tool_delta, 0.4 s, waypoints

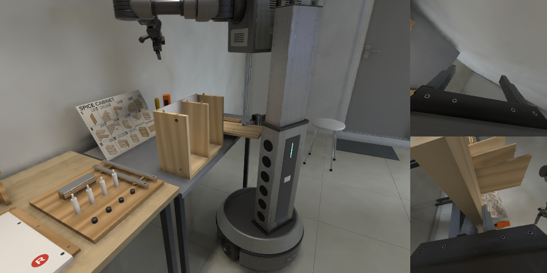R 228 489 1245, -88 3 -48, -3 -100 -1, 16. L -290 49 1469, -9 57 81, -6 -82 57, 100. Base. Camera 1279, -1 40 91, 100 3 0

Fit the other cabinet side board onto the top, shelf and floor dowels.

R501510500497500500484 L500500499 B500500500
